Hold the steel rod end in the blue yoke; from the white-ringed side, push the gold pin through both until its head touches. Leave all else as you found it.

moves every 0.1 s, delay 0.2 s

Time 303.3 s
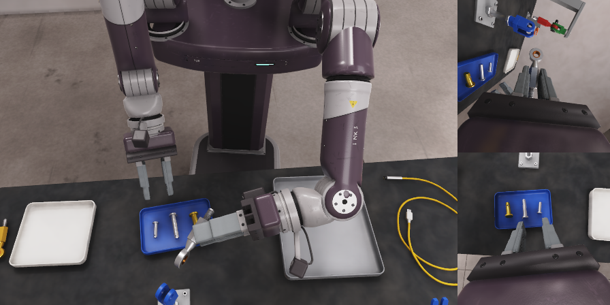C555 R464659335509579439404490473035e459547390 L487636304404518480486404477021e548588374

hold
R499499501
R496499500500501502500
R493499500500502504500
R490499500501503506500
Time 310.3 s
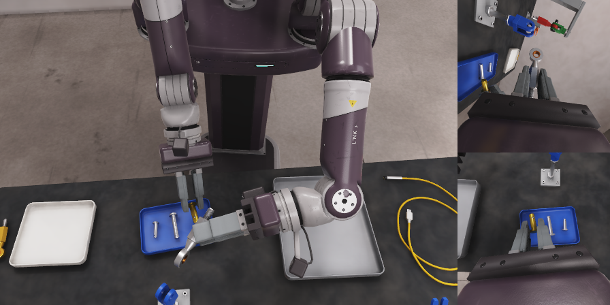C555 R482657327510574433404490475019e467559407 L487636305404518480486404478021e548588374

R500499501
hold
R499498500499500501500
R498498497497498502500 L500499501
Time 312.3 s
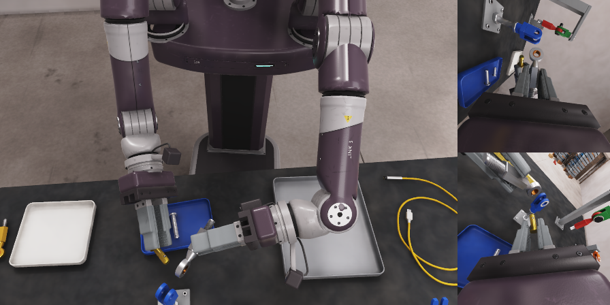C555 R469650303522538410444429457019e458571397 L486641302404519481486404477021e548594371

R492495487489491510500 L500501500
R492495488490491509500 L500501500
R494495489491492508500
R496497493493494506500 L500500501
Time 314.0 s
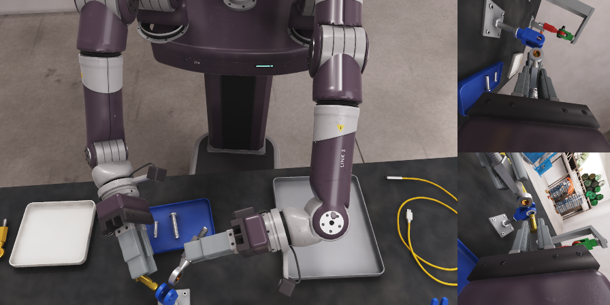C555 R465646292538521410472410467019e450581388 L483644300404519481485404478021e546597370

hold
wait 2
R501499501 L500499500
R502498500 L499499500
L499499500
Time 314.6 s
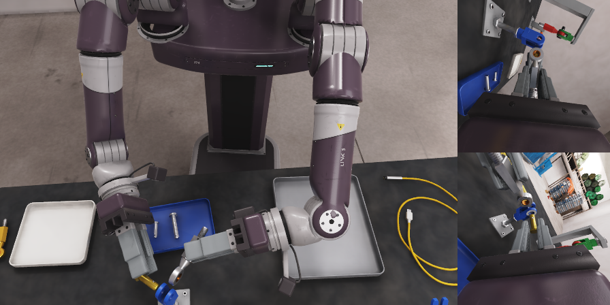C555 R465646292538521410472410467019e450581388 L483644300404519481485404478021e546597370

L499499500
hold
L499499501
L500499501
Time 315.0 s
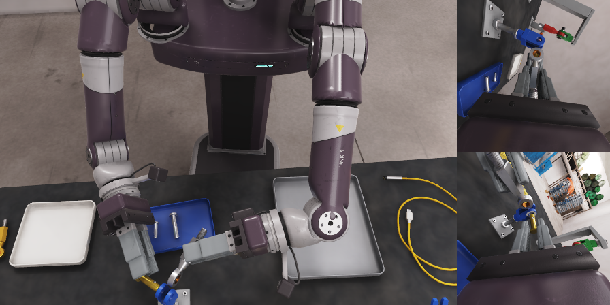C555 R466646291538521410472410467019e450581388 L483644299404519481485404478021e546597370

L501499500
L500499500
L499499500
L499499499
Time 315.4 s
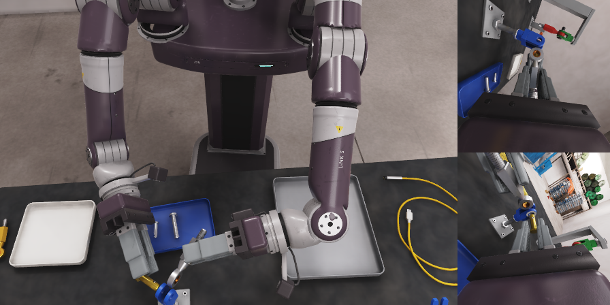C555 R466646292538521410472410467019e450581388 L483644299404519481485404478021e546598369

L498499498
L497500497
L496501495
L495501493
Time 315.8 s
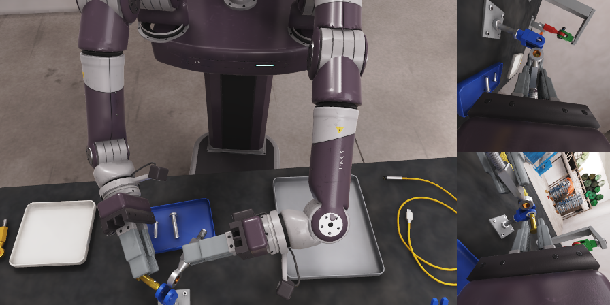C555 R466646292538521410472410467019e450581388 L483644299404519482485404478021e546598369

L499499500500499500500
hold
hold
hold
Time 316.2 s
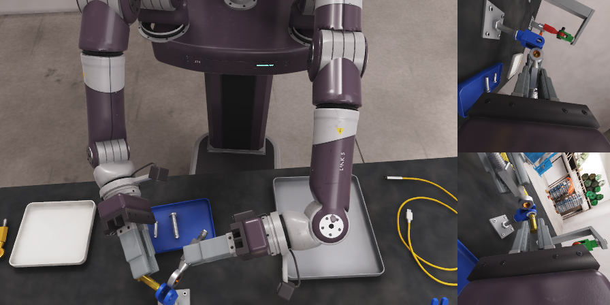C555 R466646291538521410472410467019e450582388 L483645299404519481486404477021e546599369

L501497503
R501498502
L499499501
L499500499
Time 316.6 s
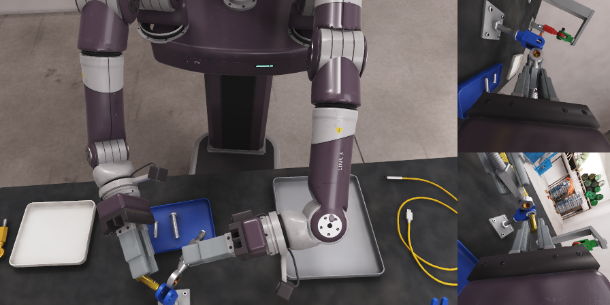C555 R466646292538521410472410467019e450581388 L483644299404519481486404477021e546598369

L498500497
L498499497
L498499497
R501498501 L498499497
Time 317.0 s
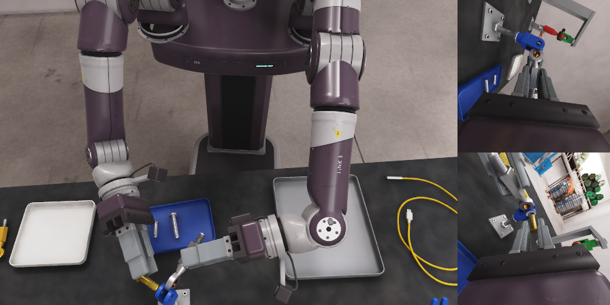C555 R466646291538521410472410467019e450581388 L482645297404519482486404477021e545600368

L498500497
L498500497
R501498502 L497499497
L497499497
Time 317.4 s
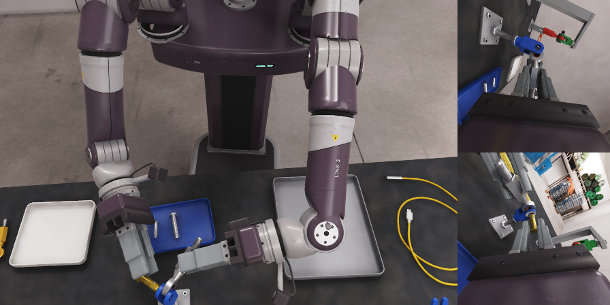C555 R466646291538521410472410467019e450581388 L481645296404519481486404477021e545601367

L499500498
hold
hold
hold
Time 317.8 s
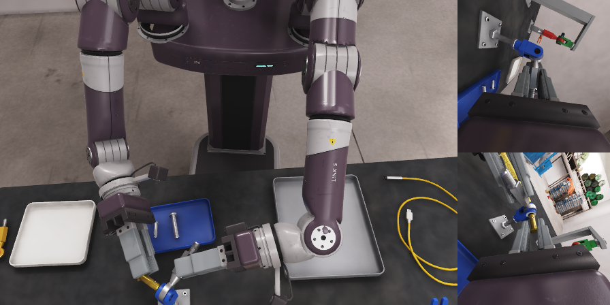C555 R466646292538521410472410467019e451581388 L480646294404519481486404477021e544603366

L500498501
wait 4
R501500501 L500499501
R502501500 L499499500
R503500499
R504499499
R504499499
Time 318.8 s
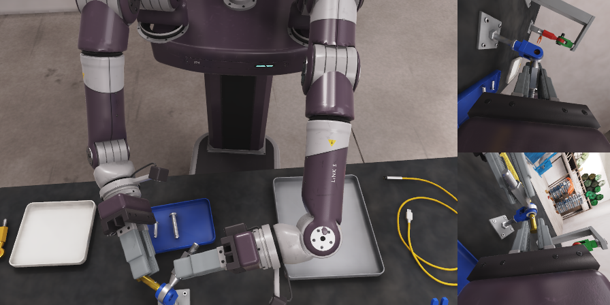C555 R466646291538521410472410467019e451581388 L479646293404519481486404477021e544604366

R505499498
R505499498
R505498498
R505498499
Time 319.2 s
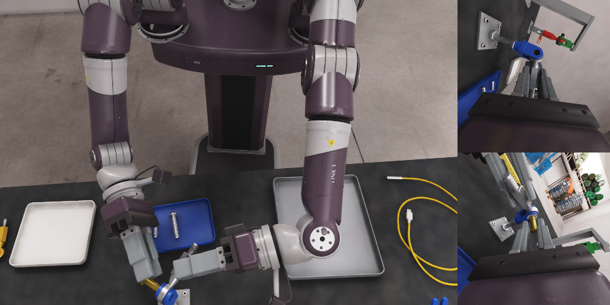C555 R468646290538521410472410467019e452582387 L479646293404519481486404477021e544604366

R505498499
R505498498
R506499497
R508499497
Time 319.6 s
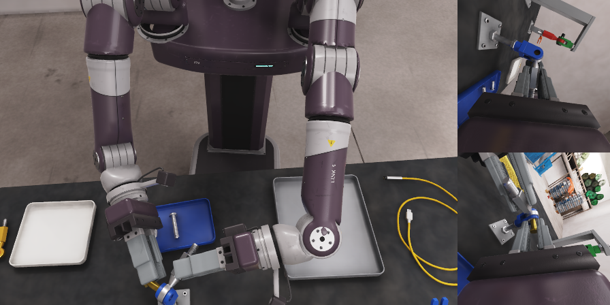C555 R469646289538521410472410467019e453582387 L479646293404519481485404477021e544604366

R507498497
hold
R504499499
hold
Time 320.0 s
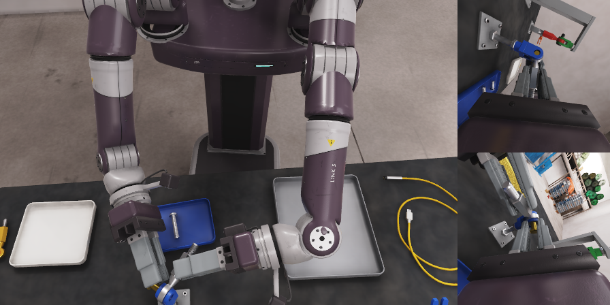C555 R471646288538521410472410467019e454582387 L479646293404519481485404477021e544604366

hold
R502499501500499500511
R500499502
R495499504
R491499507
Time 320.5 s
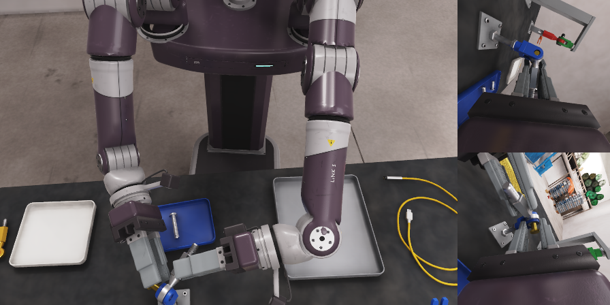C555 R471646288538521410472410467030e454582386 L479646293404519481485404477021e544604366

R489499509
R488499508499500500470
R491500503
R494502497500500500500
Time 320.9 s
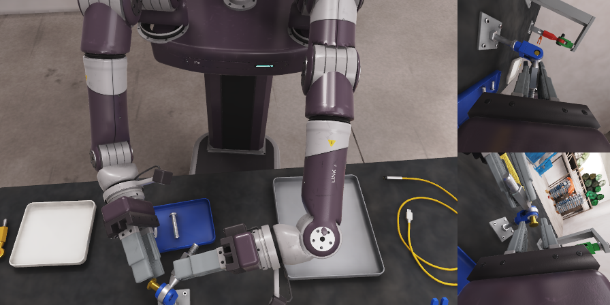C555 R467646291538521410472410467030e452582387 L479646293404519481485404477021e544604366

R496503494
R498503495
R499502498
R500500500
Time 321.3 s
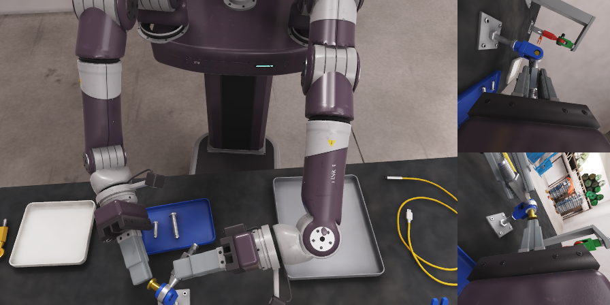C555 R464648289538521410473410467000e450583386 L479646293404519481485404477021e544604366

hold
R500498501
hold
R502499500
R504499499
R505499499
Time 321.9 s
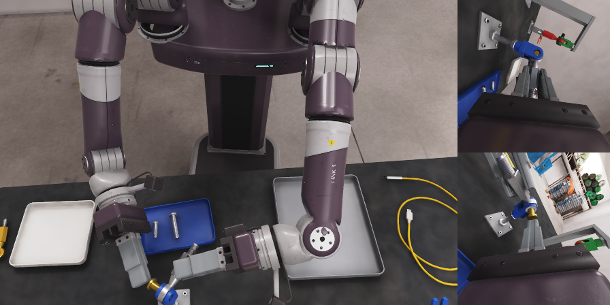C555 R464648288538521410473410467000e449584386 L479646293404519481485404477021e544604366

R505499499
R507499497
R508499496
R509499496
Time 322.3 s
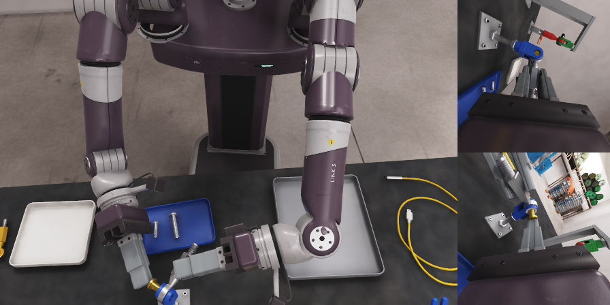C555 R465648288538521410472410467000e450584385 L479646293404519481485404477021e544604366

R510499495
R512498494
R513498493 L500498501
R512499494
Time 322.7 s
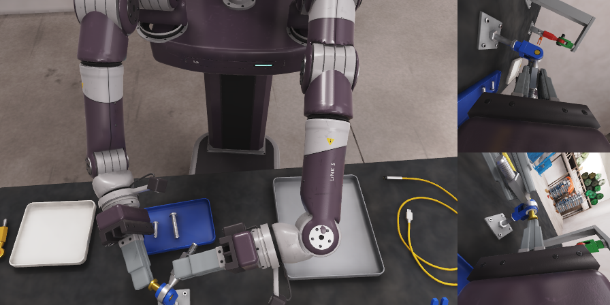C555 R465648287538521410472410467000e451585385 L479646293404520481485404477021e544604366

R511498495
R510498495 L501498501
R511498494
R512498493
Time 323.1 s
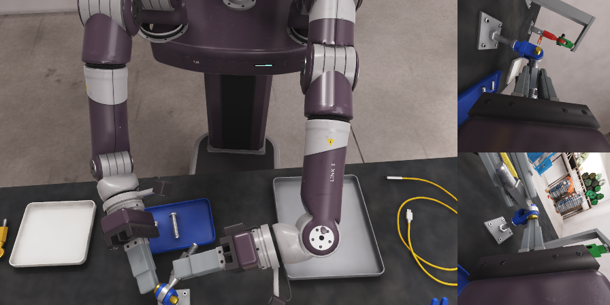C555 R468648286538521410472410467000e452585384 L479646293404519481485404477021e544604366

R513498493
R514498492
R503499500500500500500 L503499500500500501500
hold
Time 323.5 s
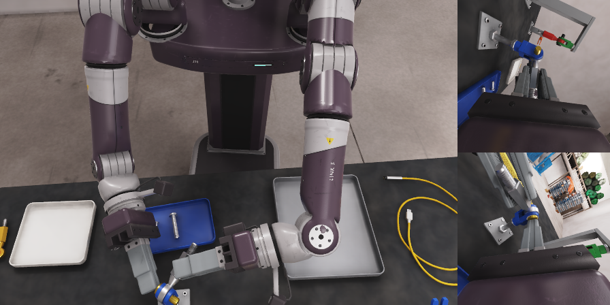C555 R468648286537521410472410467000e452585384 L479646294404520480485404477021e544604366

R503499499
L502499500
R504499499
R504499499500499500500
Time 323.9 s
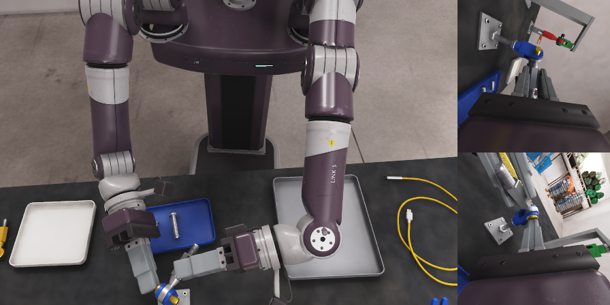C555 R468648286537521410472410467000e452585384 L479646293404519481486404477021e544604366

R503499499 L503499500500499500540
R499498502 L502499500500499499540
R494497507500500500540 L502500501500500500540
R487493518500501500540 L501499502500500500534
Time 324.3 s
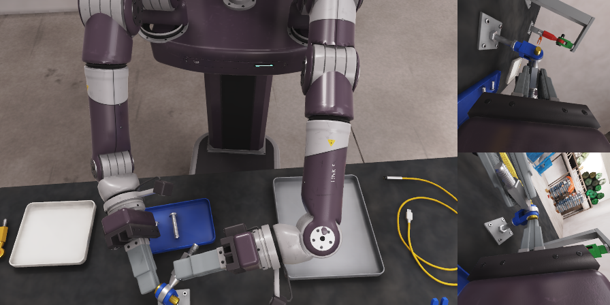C555 R468648286538521410472410467000e452585384 L480646293404519481485404477029e544604366

R483489528500501500540
R482485534500500500540 L500498503
R484485532500500500540 L501499502
R489489523500500500514 L505498502
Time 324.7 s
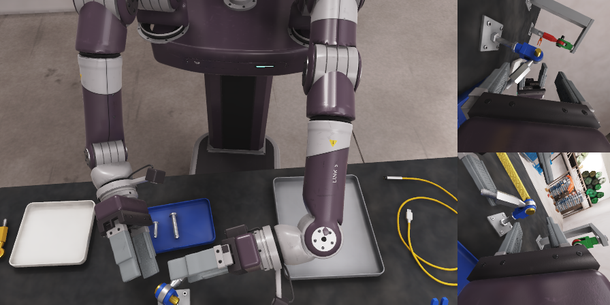C555 R463646293537522409472410467052e449580389 L480646293404520480485404477094e544603366

R494494514 L510497503
R497496507 L518494506
L524491511
L527485517
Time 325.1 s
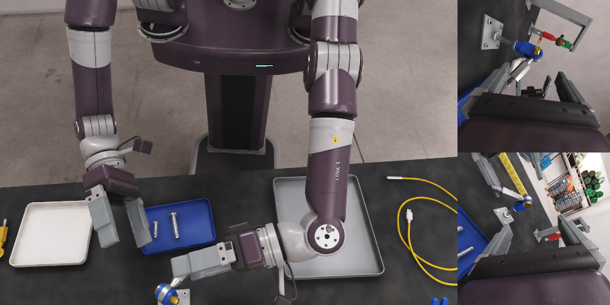C555 R458641303536522409471410467094e447573395 L482646294404520480485404477094e545602366

L525483519
L520485517
L514489513
L507494507
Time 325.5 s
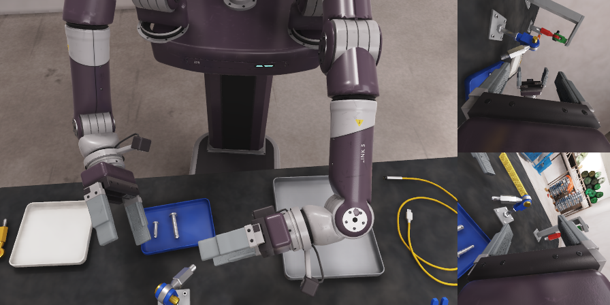C555 R458641304537522410472410467094e446573396 L493640300404520479485404477094e551593371

hold
hold
hold
hold
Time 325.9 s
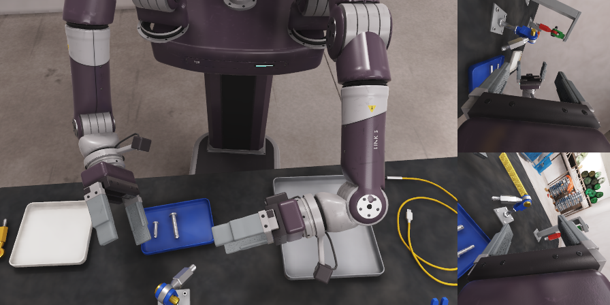C555 R458641304537522410472410467094e446573396 L496638303404520480485404477094e553589373

hold
hold
hold
hold
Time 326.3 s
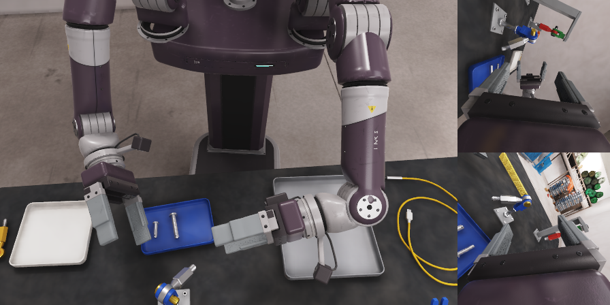C555 R458641304537522410472410467094e446573396 L496638303404520480485404477094e553589373

hold
hold
hold
hold
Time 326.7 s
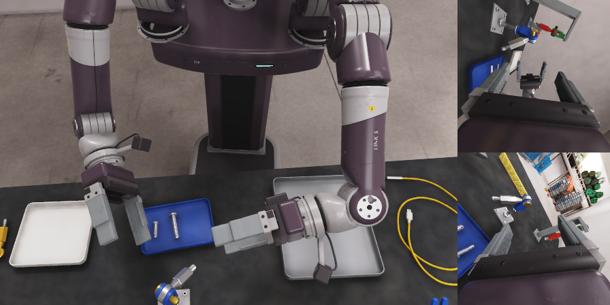C555 R458641304537522410472410467094e446573396 L496638303404520480485404477094e553589373

done
